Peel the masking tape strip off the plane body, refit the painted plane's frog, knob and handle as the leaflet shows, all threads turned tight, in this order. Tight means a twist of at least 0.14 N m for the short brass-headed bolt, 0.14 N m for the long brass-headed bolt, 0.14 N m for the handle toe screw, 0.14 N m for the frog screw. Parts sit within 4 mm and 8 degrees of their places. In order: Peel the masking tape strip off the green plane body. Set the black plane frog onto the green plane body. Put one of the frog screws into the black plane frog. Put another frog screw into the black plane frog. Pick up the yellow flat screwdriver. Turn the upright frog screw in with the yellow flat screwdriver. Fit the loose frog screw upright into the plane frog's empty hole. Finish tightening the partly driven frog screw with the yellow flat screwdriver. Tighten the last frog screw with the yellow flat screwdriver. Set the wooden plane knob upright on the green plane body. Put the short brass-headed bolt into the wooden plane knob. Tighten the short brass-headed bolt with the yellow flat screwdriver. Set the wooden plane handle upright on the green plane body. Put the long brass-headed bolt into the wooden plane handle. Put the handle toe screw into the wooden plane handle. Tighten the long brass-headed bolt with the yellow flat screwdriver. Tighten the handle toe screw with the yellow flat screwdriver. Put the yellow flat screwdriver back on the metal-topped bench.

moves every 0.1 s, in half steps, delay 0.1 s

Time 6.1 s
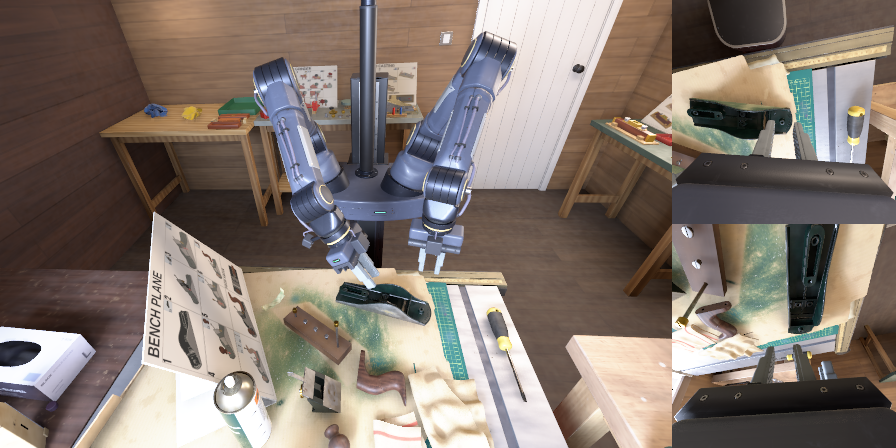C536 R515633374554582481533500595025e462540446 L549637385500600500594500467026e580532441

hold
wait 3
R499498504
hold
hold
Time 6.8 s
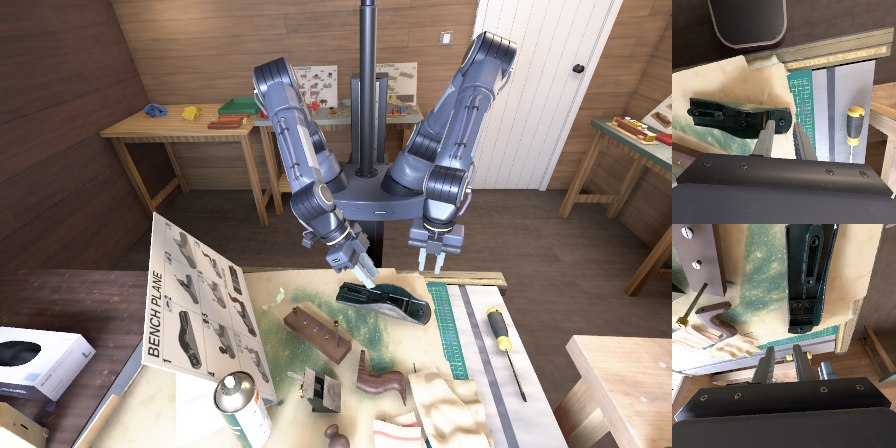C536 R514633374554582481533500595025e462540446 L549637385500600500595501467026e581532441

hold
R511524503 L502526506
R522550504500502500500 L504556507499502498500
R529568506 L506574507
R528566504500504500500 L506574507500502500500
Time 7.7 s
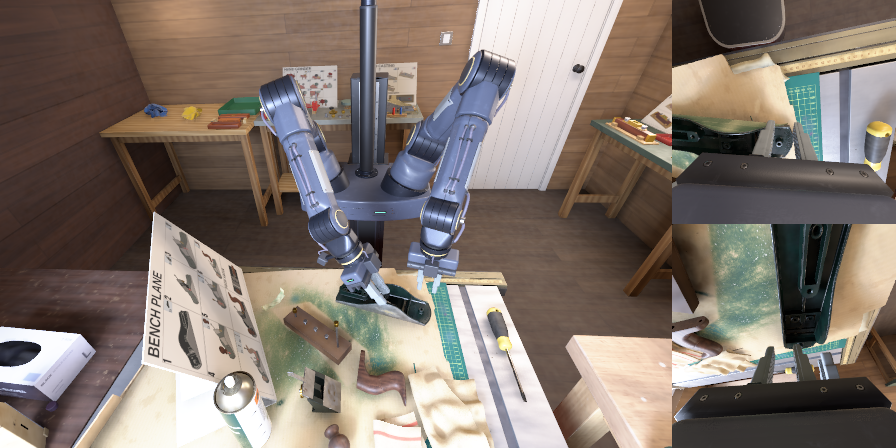C536 R522651375554582481534500594025e466549439 L551658387500600501594500466026e578540432

R504534501 L499524502
R504532501 L498520501
R502522501 L500512500
hold
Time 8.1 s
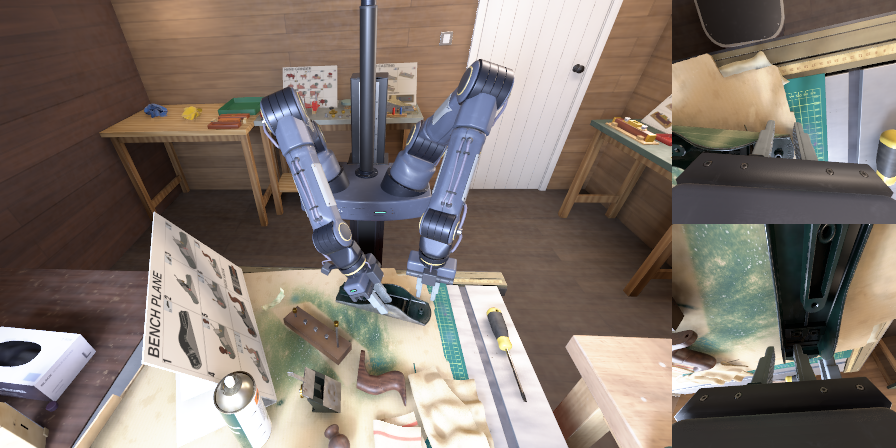C536 R523659375554582480534500594025e466554435 L551664387500600500594500465026e577544429

hold
L499498502
R499498502500500500496
hold
R498498501500500500496
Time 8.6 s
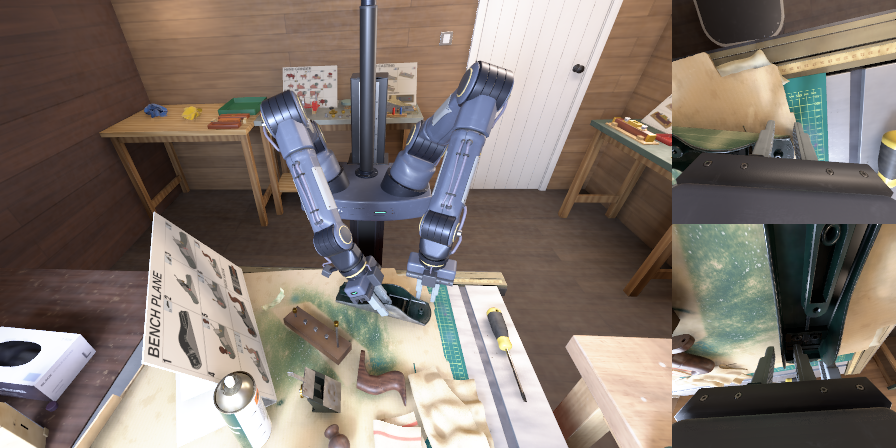C536 R523660375554582480534500594025e466555435 L551665387500600500594500465026e576544428

hold
R499498502500500500496
hold
R501498502500500500496
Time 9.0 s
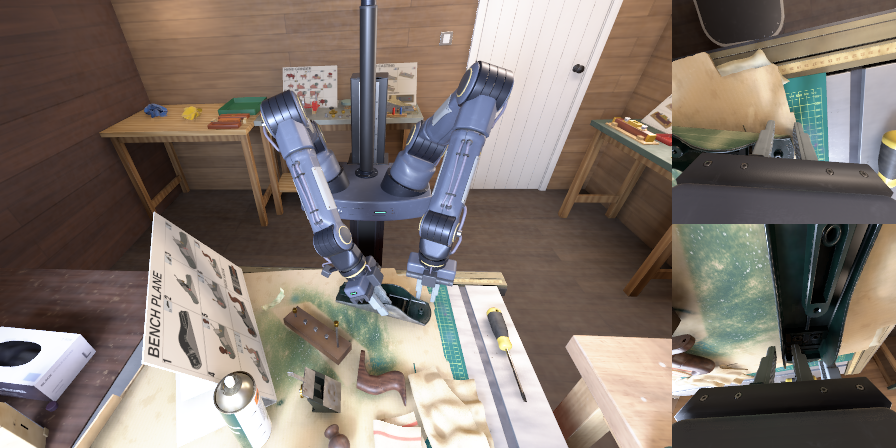C536 R523660375554582481534500594021e466555435 L551665387500600500594500465026e576544428

hold
R501498502500500500496
R499498502
R499498502498500501496
hold
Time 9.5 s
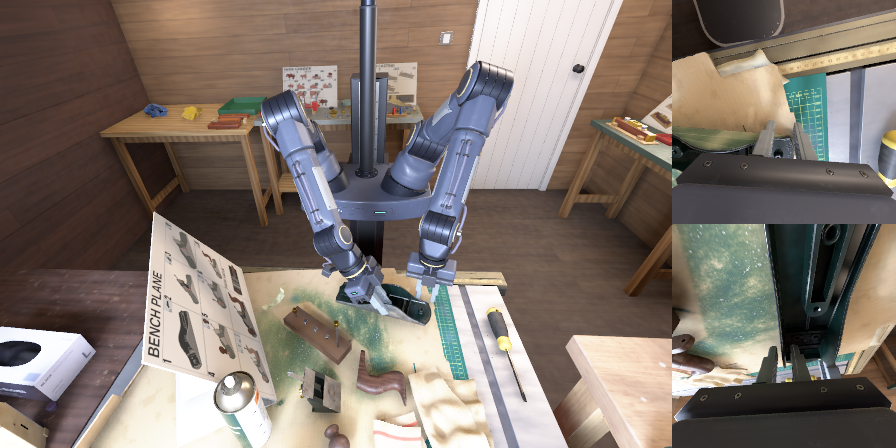C536 R523660375554582481534500594017e466555435 L551665387500600500594500465026e576544428

R499498502500500500496
hold
hold
hold
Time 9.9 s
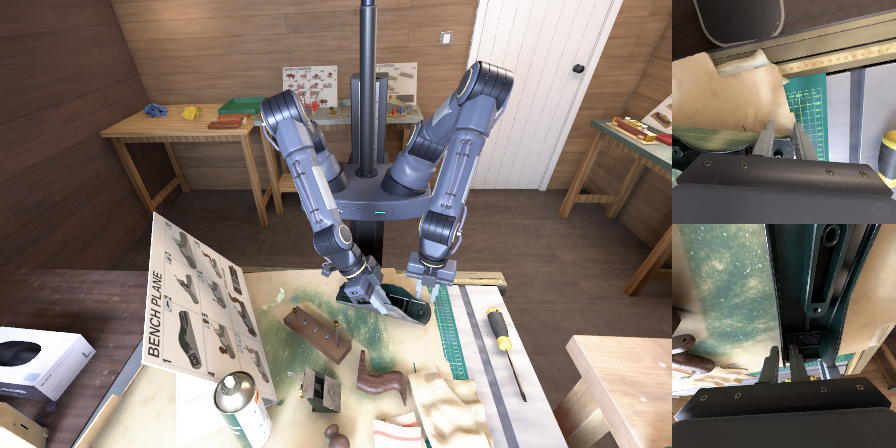C536 R523660375554582480534500594013e466555435 L551665387500600500594500465026e576544428

R501498502500500500497
hold
R501500502500500500497
hold
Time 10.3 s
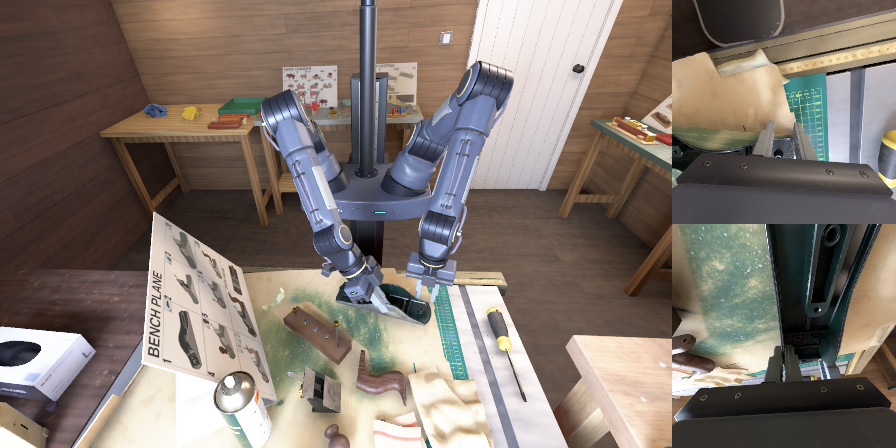C536 R523660375553582480535500594003e466554435 L551665387500600500594500465026e576544428

hold
R501500502500500500505 L501500502
L500502500
L501506502
L499506502
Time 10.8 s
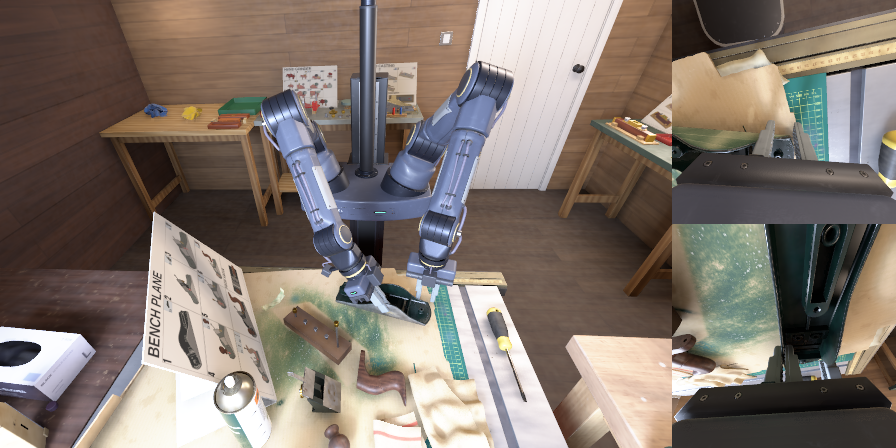C536 R523660375553582480535500594003e466554435 L551665387500600500594500465026e576544428

L499506502
L500504500
R501498502 L501498502
hold
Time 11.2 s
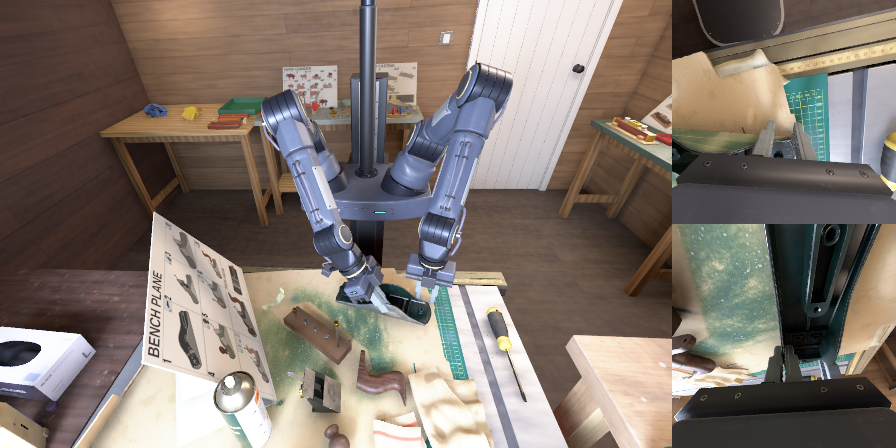C536 R523660375553582480535500594003e466555435 L551666387500600500594500465026e576545428

hold
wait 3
L498498501
L498498499
hold
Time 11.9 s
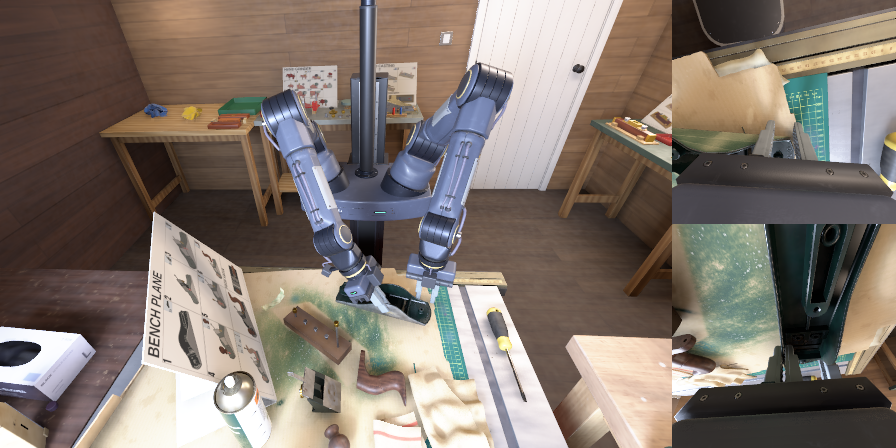C536 R523660375553582480535500594003e466554435 L551666387500600500594500465026e576545428

L501498502
hold
L501498502
hold
L498498501
L498498499
hold
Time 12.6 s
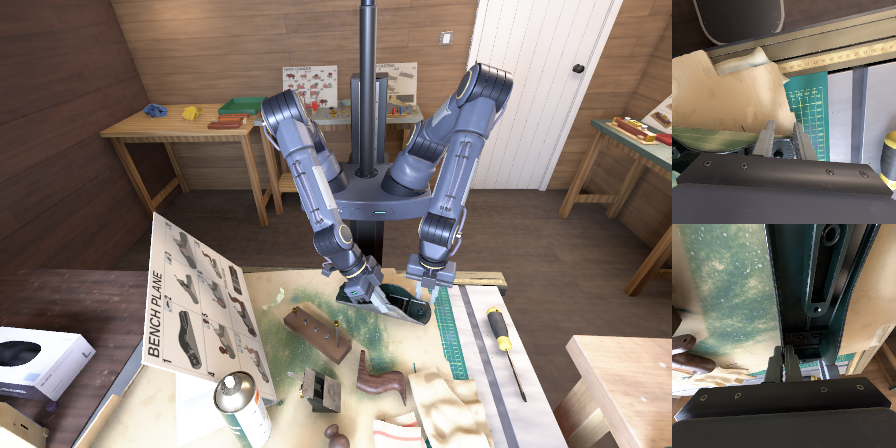C536 R523660375553582480535500594003e467554435 L551666386500600500594500465026e576545428

L499498498
L499498498
L497498497
hold
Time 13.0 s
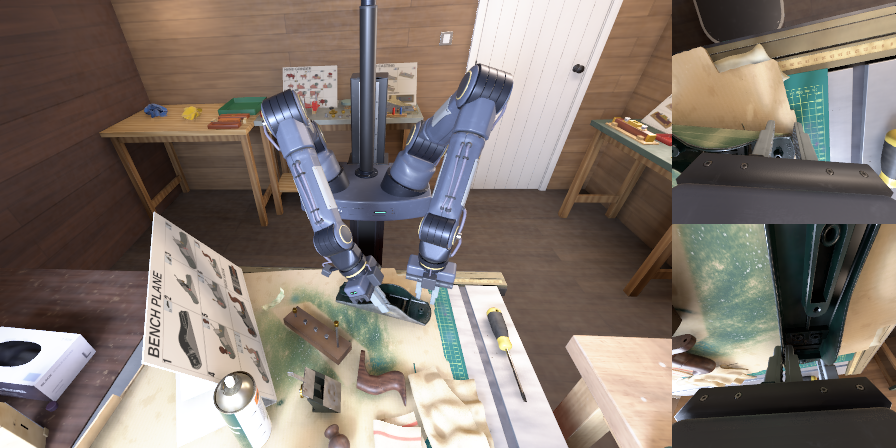C536 R523660375553582480535500594003e467554435 L550666386500600500594500465026e576545428

L497498497
L496498495
L499498502500500500500
hold
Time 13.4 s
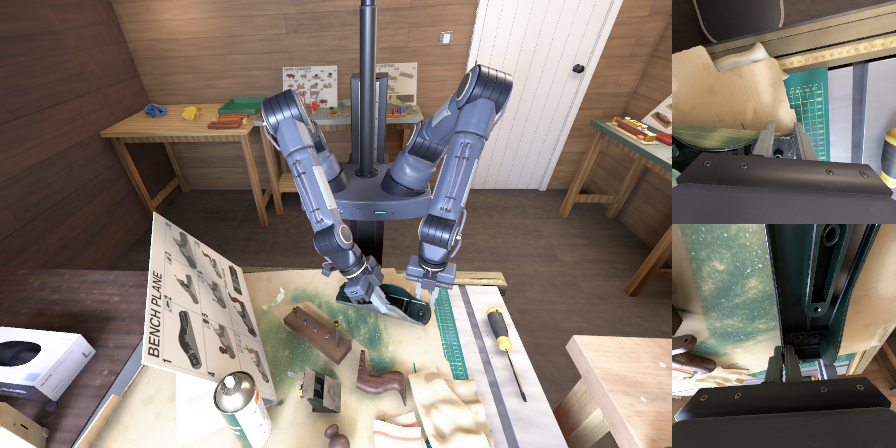C536 R523660375553582480535500594003e467554435 L550666385500600501594500465026e576545427

hold
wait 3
L501500502498500501496
hold
L501498502500500500496
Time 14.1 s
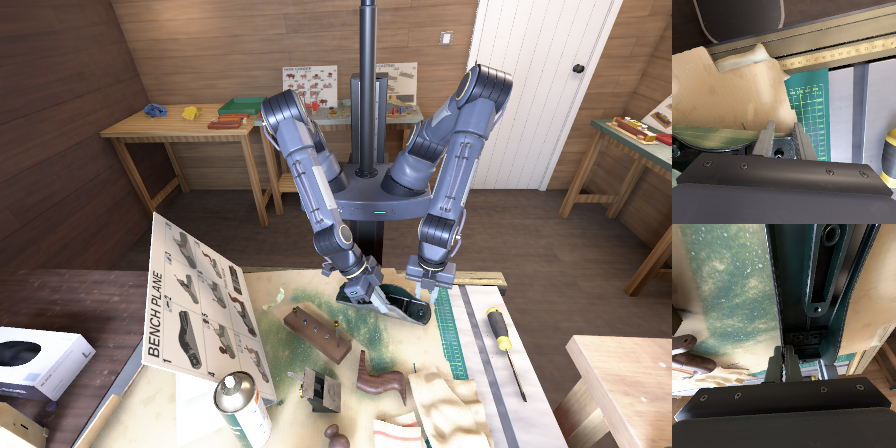C536 R523660375553582480535500594003e467554435 L550666386500600500594500465026e576545427

hold
hold
L500498500500500500496
hold
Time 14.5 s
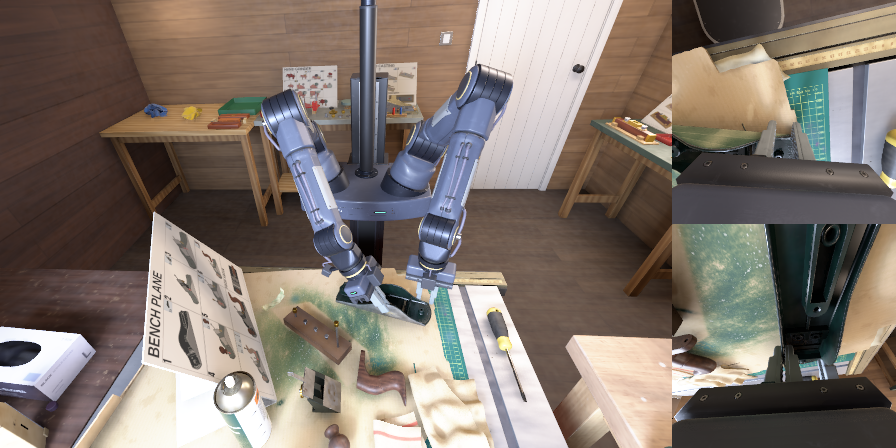C536 R523660375553582480535500594003e467554435 L550666386500600500594500465022e576545427

L500498500498500501496
hold
L499498502500498500496
hold
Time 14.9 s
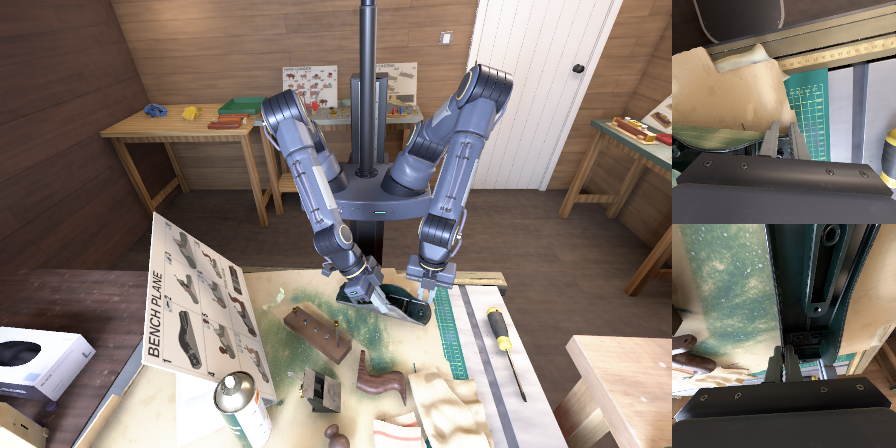C536 R523660375553582480535500594003e467554435 L550666386500600500594500465014e576545427

L500500500500500500497
hold
L501498502498500501497
hold
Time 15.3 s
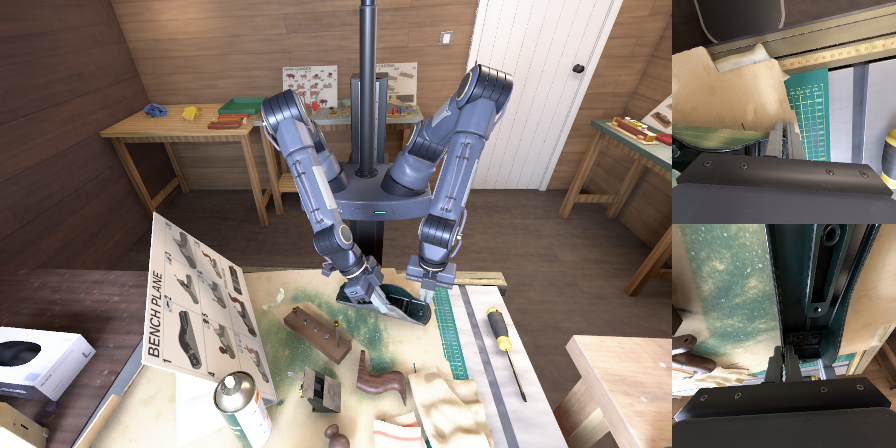C536 R523660375553582480535500594003e467554435 L550666386500600501594500465005e576545427

hold
hold
hold
L498496513
L496494522
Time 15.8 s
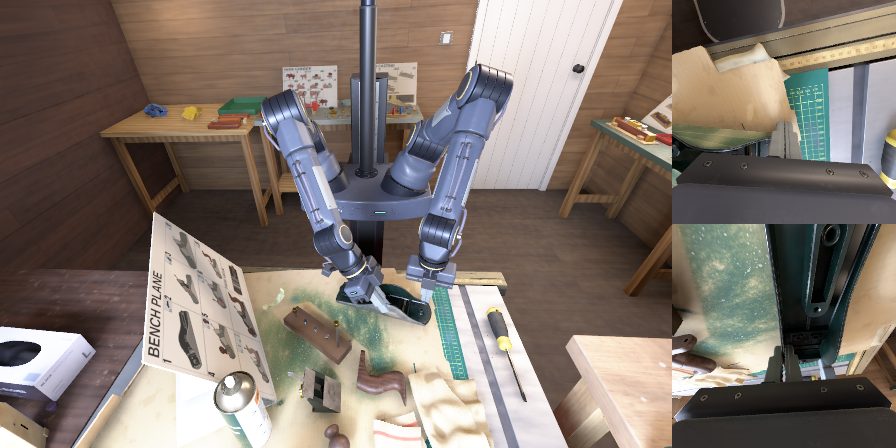C536 R523660375553582480535500594003e467554435 L550666386499600500594500465000e576545427

L496492528
L495490531
R499498502 L492488536
L491486540
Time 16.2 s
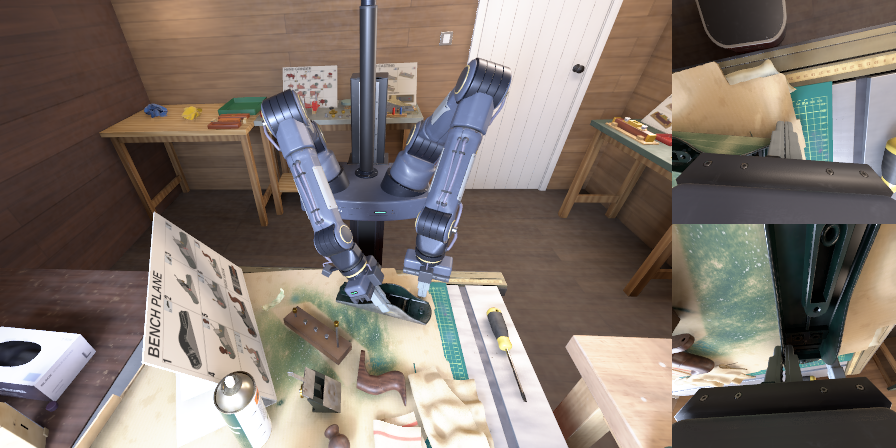C536 R523660375553582481534500594003e467554435 L549664391499600500594500465000e575543430

L487484539
L481480535
L474476533502500499500
L470474534
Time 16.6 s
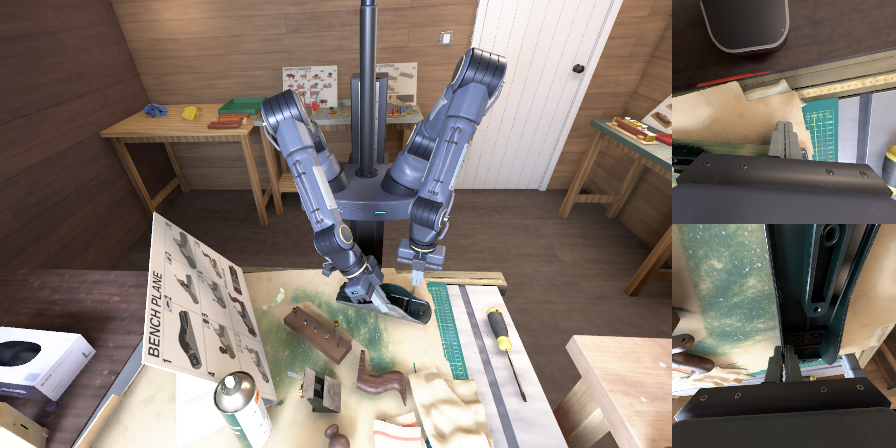C536 R523660375553582481534500594003e467554435 L546661398500600499594500465000e574538433

L467472531
L467472531
L467470529
L466468527
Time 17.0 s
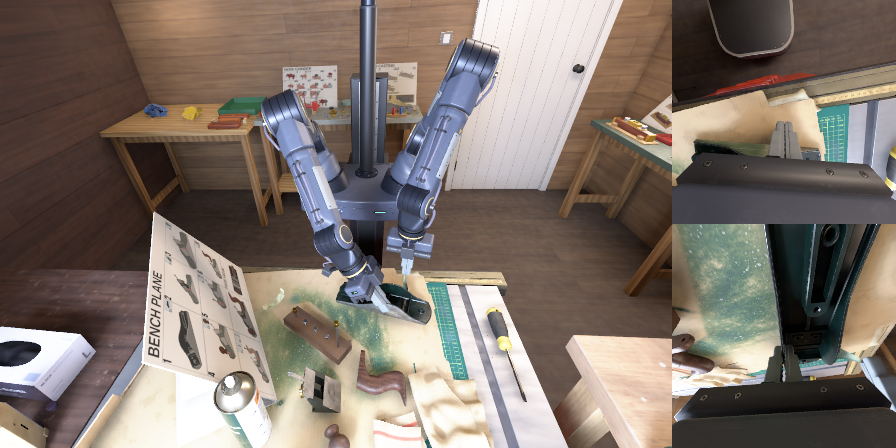C536 R523660375553582481534500594003e467554435 L539656404500600500594500465000e571534438

L466468525
L464464521
L465462517
L464458513
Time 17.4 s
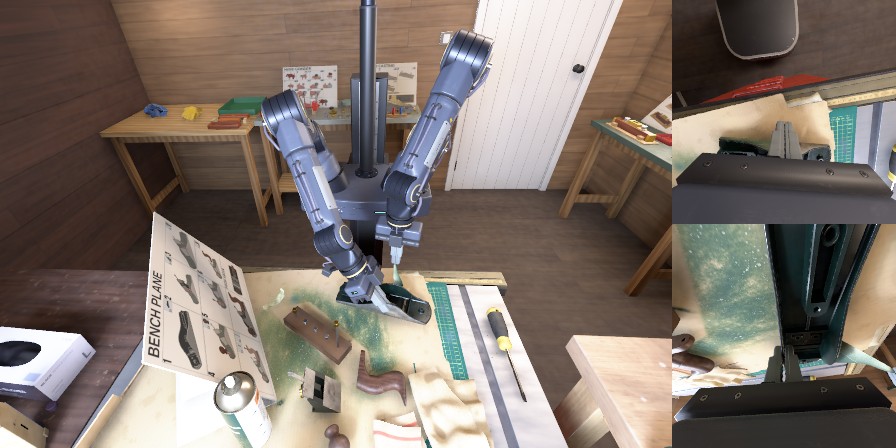C536 R523660375553582481534500594003e467555435 L532649408500600500594500465000e569531442

L466456512
L468454512
L469452509
L473450508
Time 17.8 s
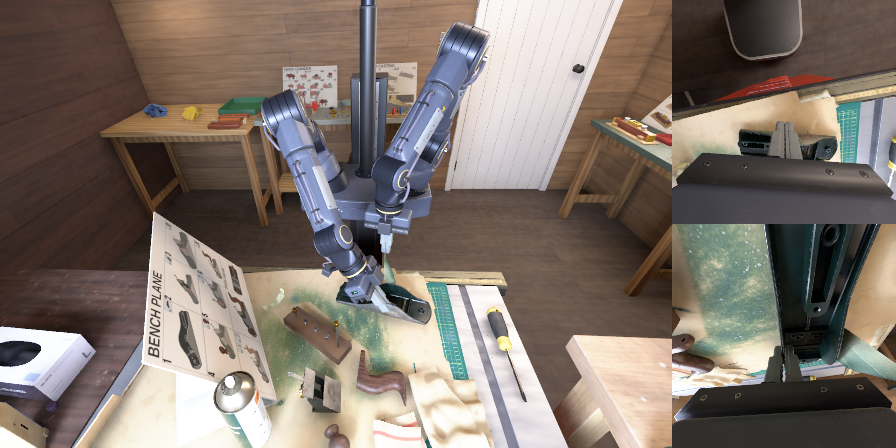C536 R523660375553582481534500594003e467555435 L526640410500600500594500465000e568528447

L477450507
L479446506
L480446504
L482444503
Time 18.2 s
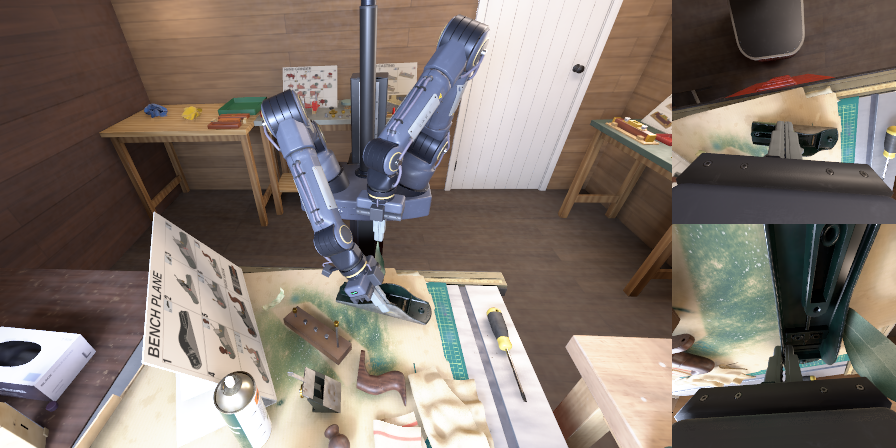C536 R523660375554582481534500594003e467555435 L521630410500600500594500465000e568525451

L484442503
L486442502
L491442498
L493442496
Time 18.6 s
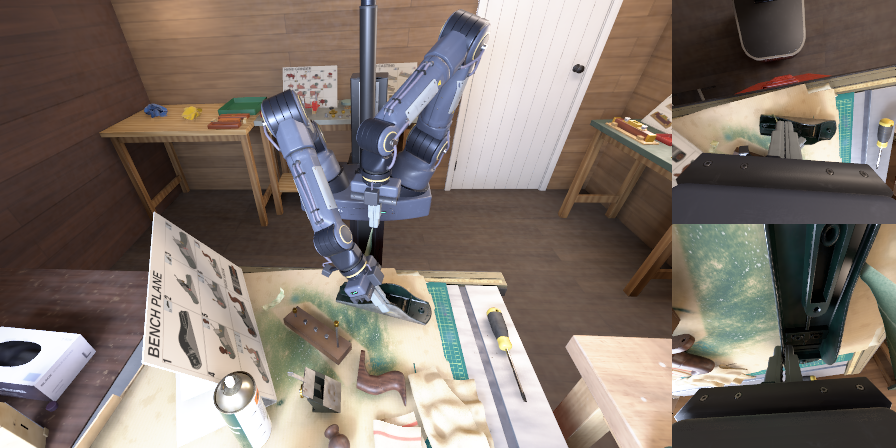C536 R523660375553582481535500594003e467555435 L518619410500600500594500465000e570523455

L493440496
L493444496
L498464499
hold
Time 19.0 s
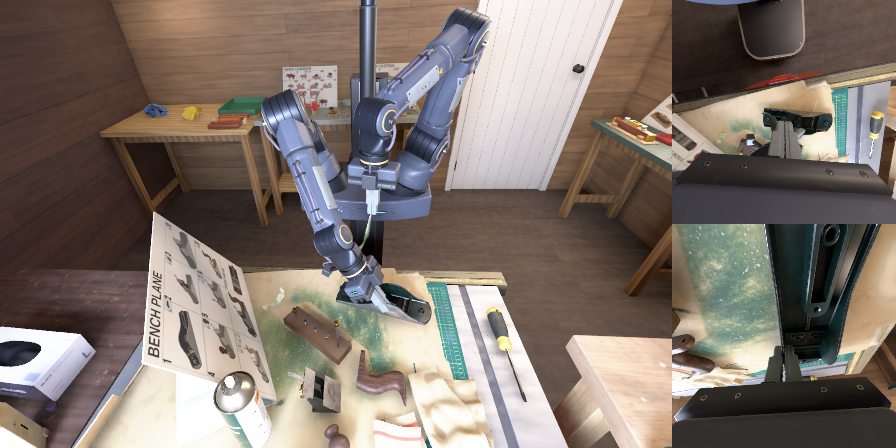C536 R523660375553582480535500594003e467554435 L516608409500600500594501465000e571522458

hold
hold
hold
hold
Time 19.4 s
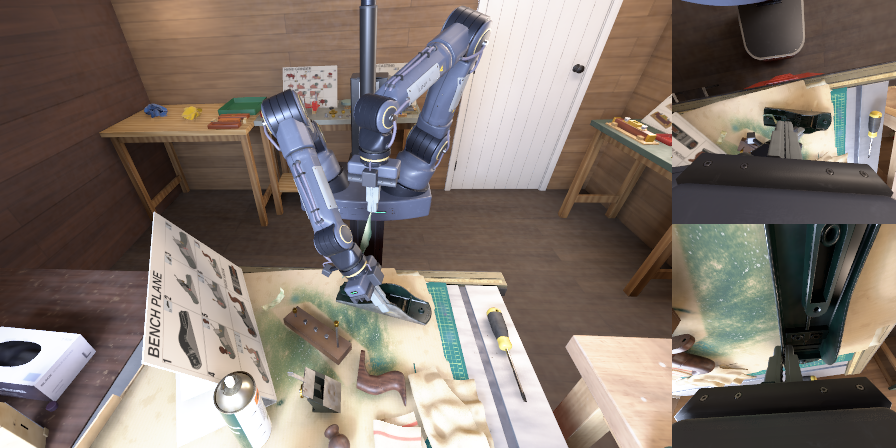C536 R523660375553582480535500594003e467554435 L516607409500600500594500465000e571521458

L499498502
hold
hold
R498498501500500500521 L511500488499510498500
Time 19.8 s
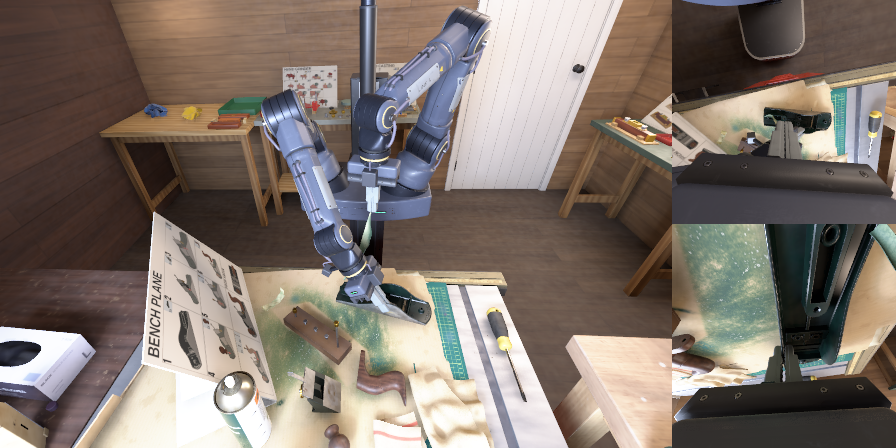C536 R523660375553582480535500594003e467554435 L516607409500600500594500465000e571521458

L526500476499522496500
L534500467497530497500
L534500467497534497500
L535498464496536495500
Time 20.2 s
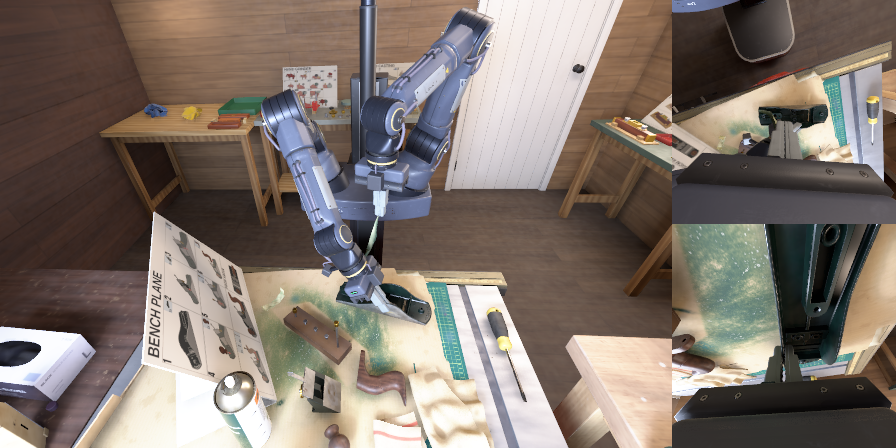C536 R523660375553582480535500594003e467554435 L522608404502600499587498451000e573522457

R496496501 L535498464496538495500
R490480503 L535500464494542495500
R483460507 L533500465494544495500
R475438516 L533498465494544495500
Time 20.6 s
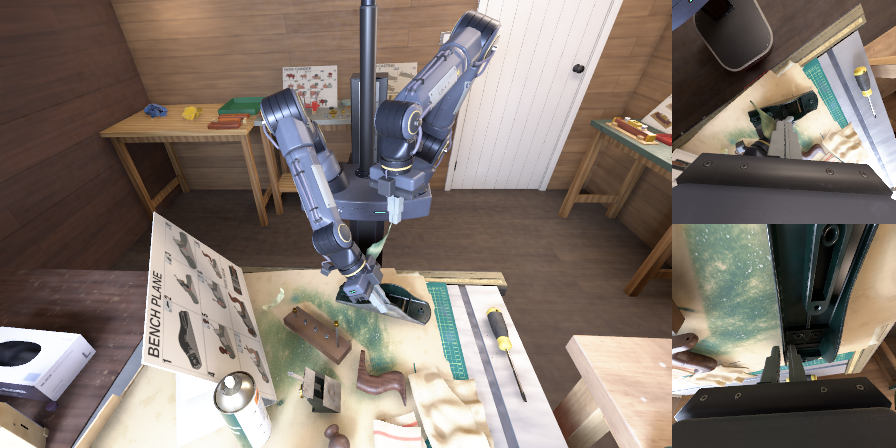C536 R522657375553582480535500594017e466554435 L529608396504600496569494428000e576523455

R467430522501498502500 L533498465495544497500
R450422534500494506500 L535498463495546497500
R435420547500486513500 L535498463493546498500
R429428556497470524500 L533498463493544498500
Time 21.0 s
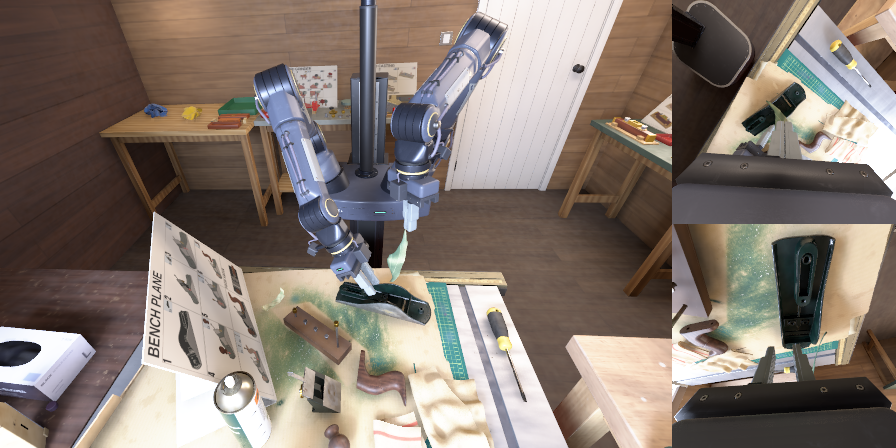C536 R514643380551584481533501595024e463543444 L537608388504599491542490410000e579525453

R432442558494456537500 L533498465493542498500
R437454556490448545500 L535500463493542498500
R444464556488446543500 L535500463494538500500
R447470560483446542500 L535498463496534499500
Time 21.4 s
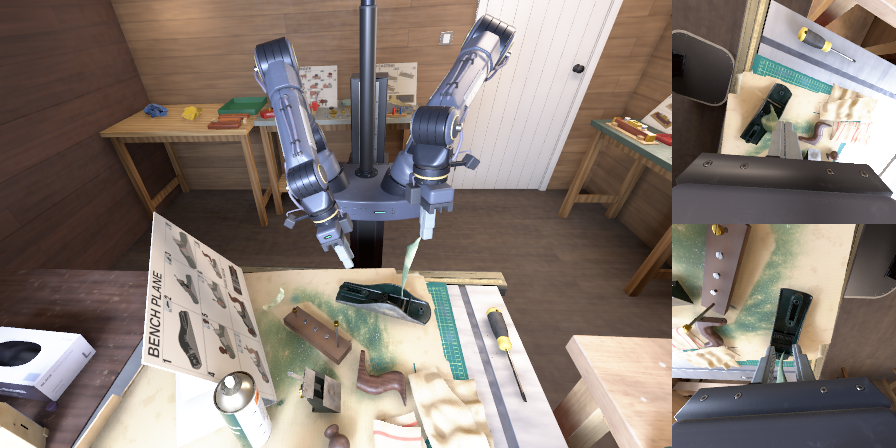C536 R500631391534593488501512599024e462531457 L544608380502599486514485402000e583526452

R451474558479446542500 L533498465496530499500
R455478559474446539500 L532498468496522499500
R458482562471446536500 L532498466496512501500
R458484569468446532500 L533500465498506501500
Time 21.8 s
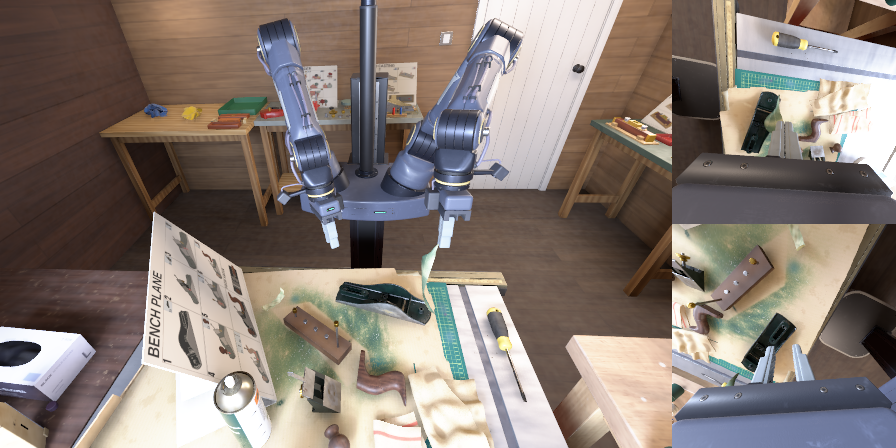C536 R490626402513597481460523589024e463522471 L551608373499599483495483402000e586528450

R459482566467450529500 L533500465
R461482566469454524500 L535500464
R469484557475464516500 L532502466
R482490537484480509500 L533504463
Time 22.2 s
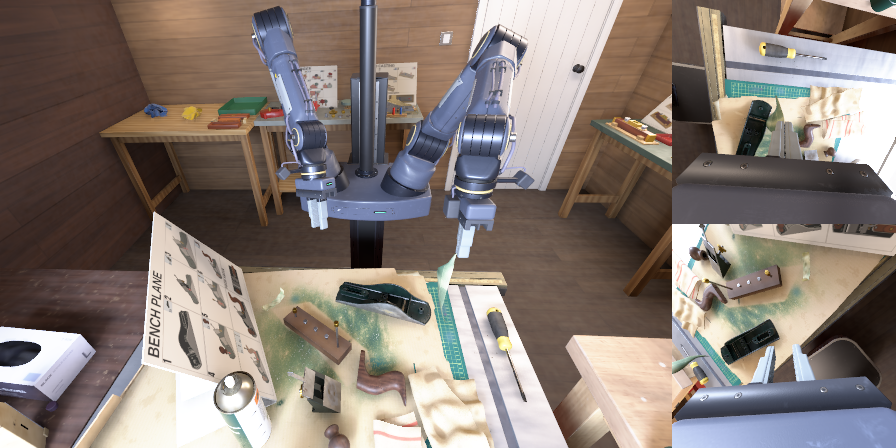C536 R481623415505592461428530563024e456517490 L558608365499598483493483402000e588530446

R494496514 L530504462
L532508459
L527512463
L523516464
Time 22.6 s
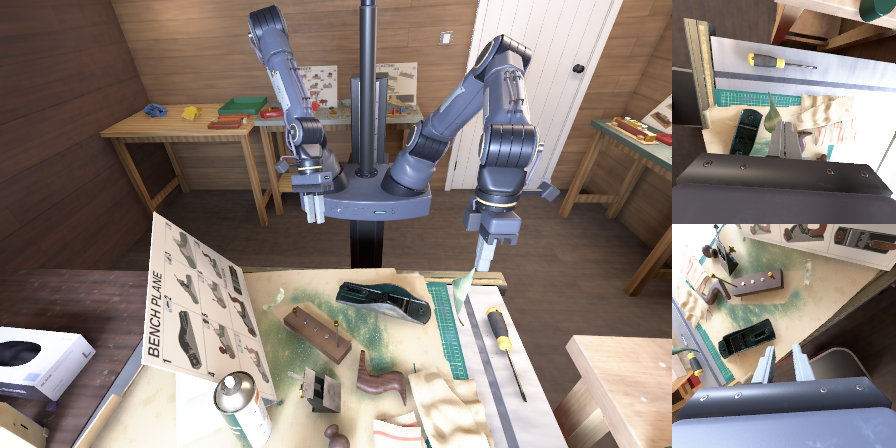C536 R480622418505590457424532557024e453516496 L565610357499598483493483402000e589535441

L521518465
L515526466
L508532471
L501536477
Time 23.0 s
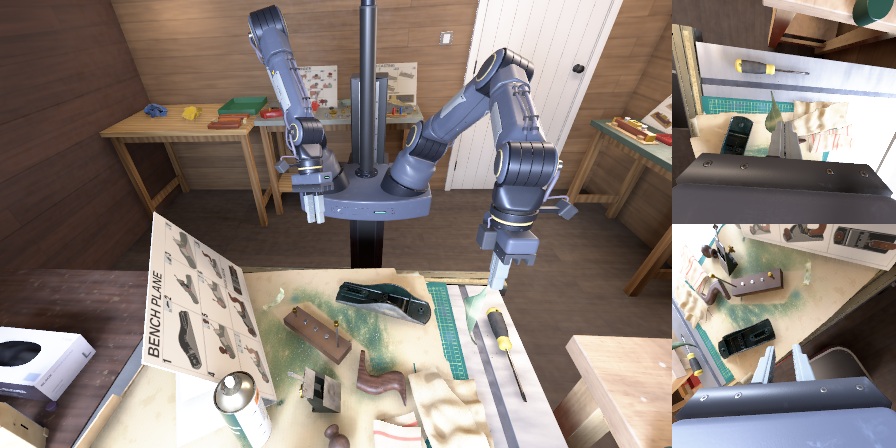C536 R480622418505590457424532557024e453516496 L569615349499599483493483402000e589540435

L500538479
L499538482
L499538482
L497540482500500500500
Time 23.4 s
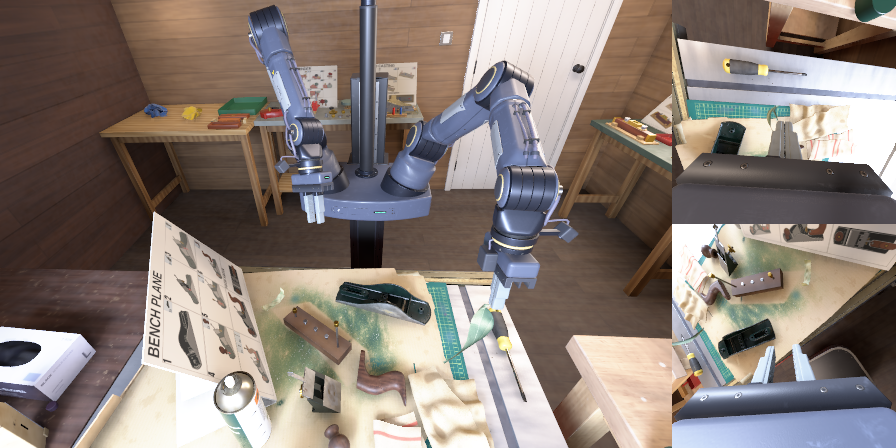C536 R480622418505590457424532557024e453516496 L569623345499598483493483402000e588545430

L497540482
L499538482
L499538482
L499540482496500499500
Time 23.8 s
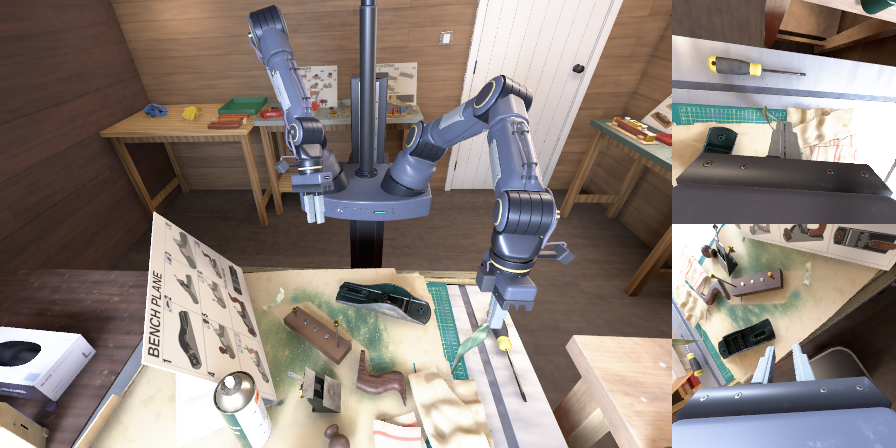C536 R480622418505590457424532557024e453516496 L569631340499599483493483402000e586551425

L498540480494500500500
L498536480492500500500
L496538478492500502500
L496538478492500500500
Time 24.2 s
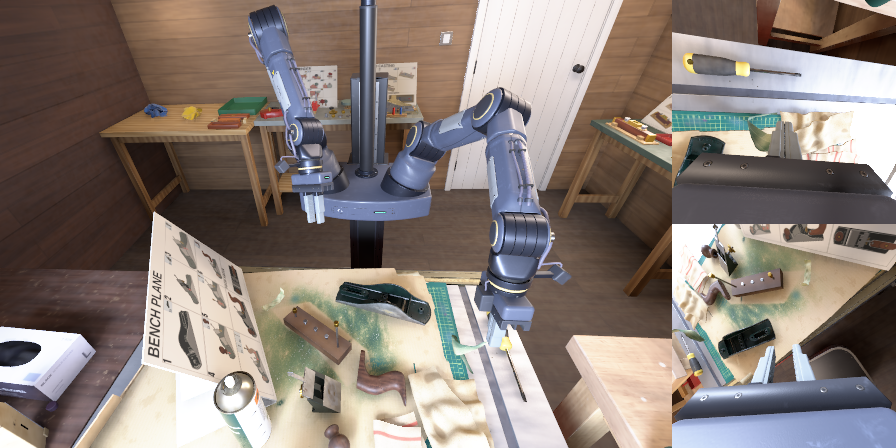C536 R480622418505590457424532557024e453516496 L568640336499598479493479402000e585556421

L496538478492500500500
L496538478490500501500
L498538480490500501500
L498538480492500500500
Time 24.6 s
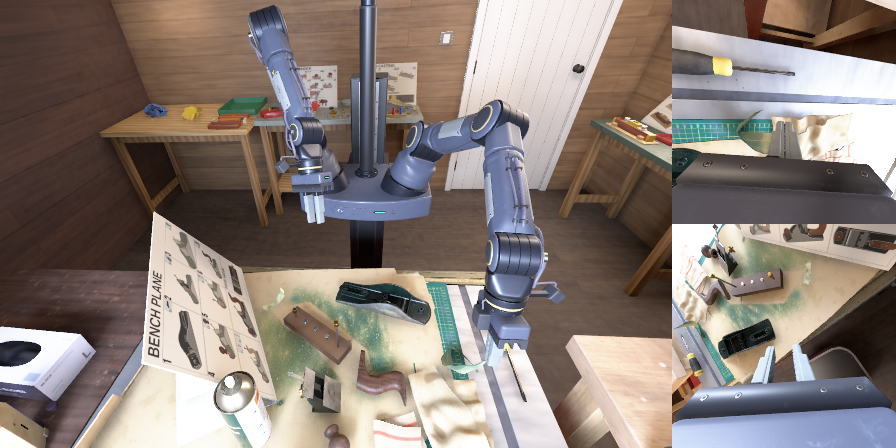C536 R480622418505590457424532557024e453516496 L568648331498596473494473404000e585562418

L500534477492500500500
L498530480492500500500
L499526482492500502500
L497522482494500502500
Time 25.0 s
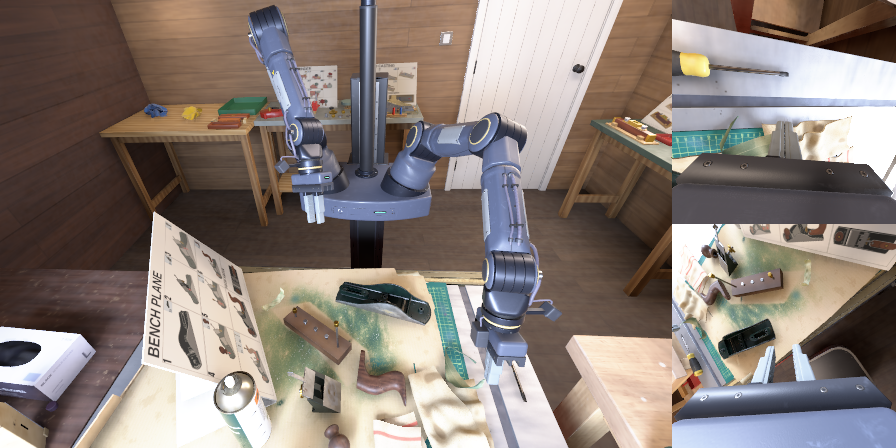C536 R480622418505590457424532557024e453516496 L567655326498595468493468405000e584567416

L499522482494500500500
L496522480494500500500
L497520482494500500500
L499512490
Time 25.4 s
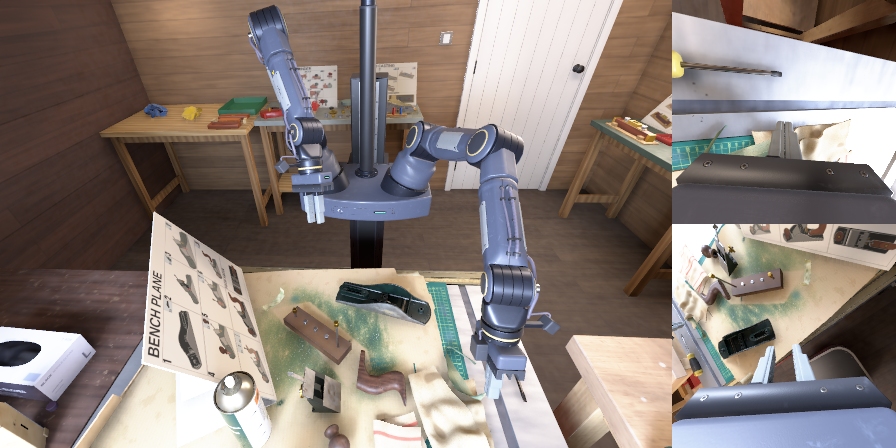C536 R480622418505590457424532557024e453516496 L567661322498593464494464407000e583573413

hold
L500498500498500501500
hold
hold
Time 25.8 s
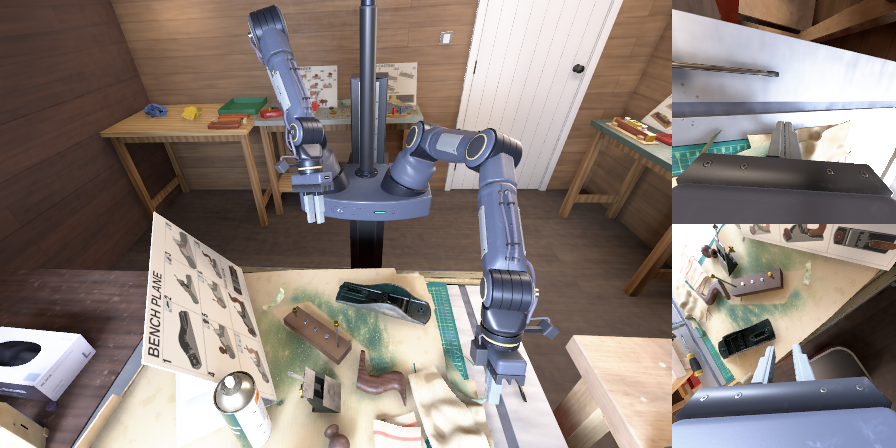C536 R480622418505590457424532557024e453516496 L567662320497593463494463407000e582575413

L499498502500500500540
L499498502500500500540
L499496502500500500540
L501496502500500500535
hold
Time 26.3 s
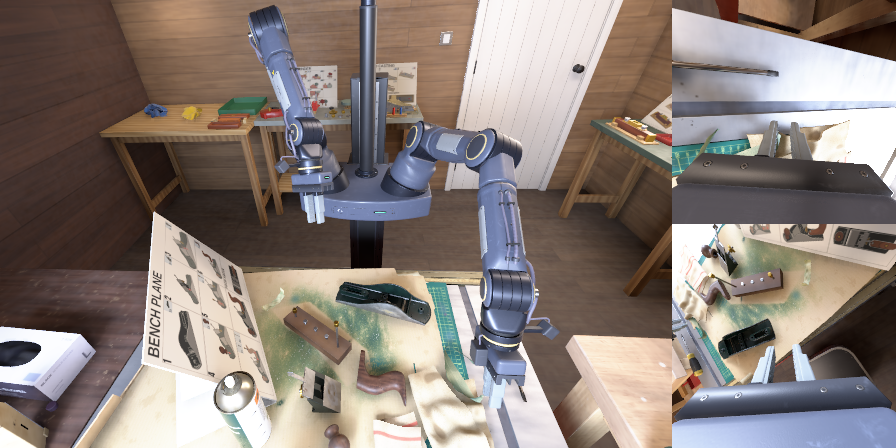C536 R480622418505590457424532557024e453516496 L567662321497593463494463407025e582575413

hold
hold
hold
hold
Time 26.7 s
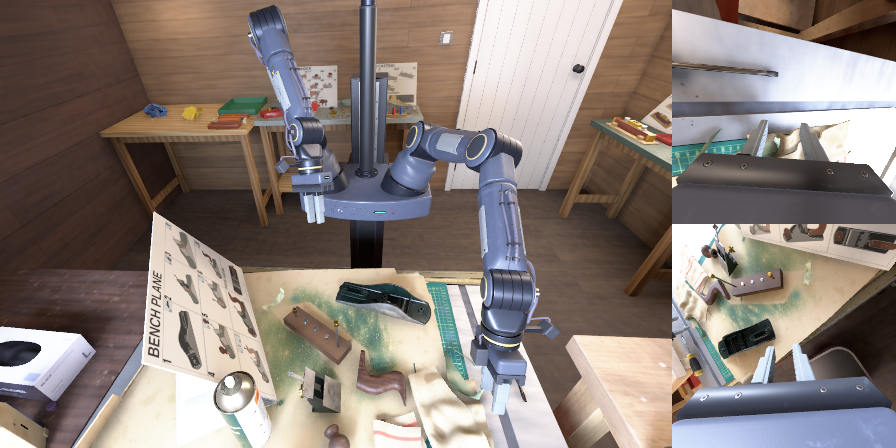C536 R480622418505590457424532557024e453516496 L567662320497593463494463407045e582575413

hold
hold
hold
hold
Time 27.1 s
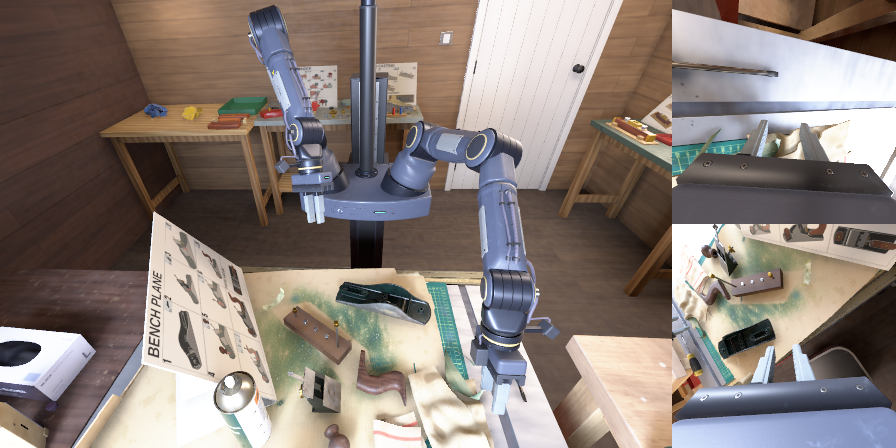C536 R480622418505590457424532557024e453516496 L567662320497593463494463407045e582575413

hold
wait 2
L499496504500500500539
L500480508
L500458513
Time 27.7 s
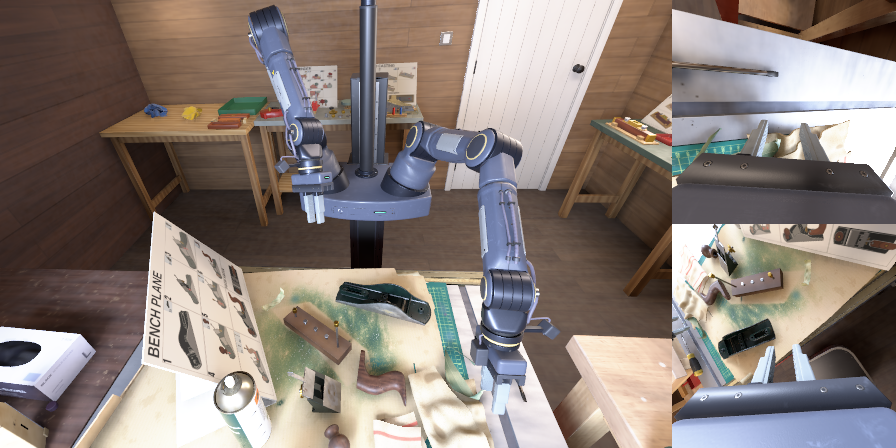C536 R480622418505590457424532557024e453516496 L567662321497593463494463407045e582575413

L501436518500496500500
L501426525499488498500
L502428529503464497500
L499440532508438493500
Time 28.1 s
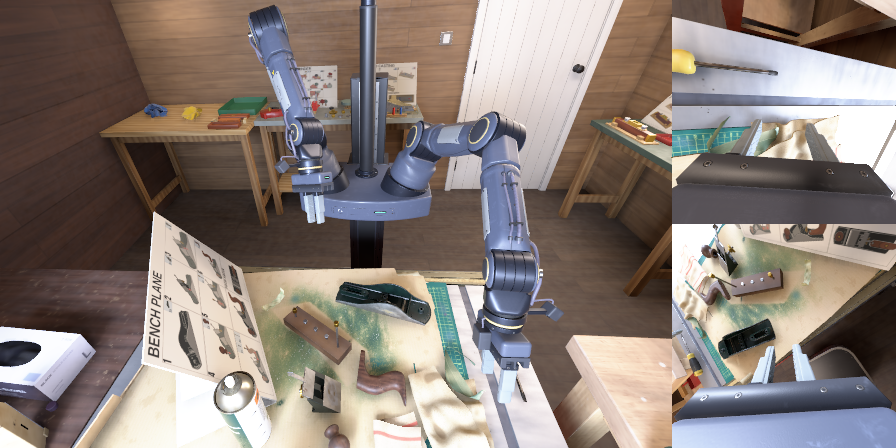C536 R480622418505590457424532557024e453516496 L567651324499593463497463407069e583565416

L498454534510422493500
L494460535511416495500
L492466538512414497500
L489470539512416499500
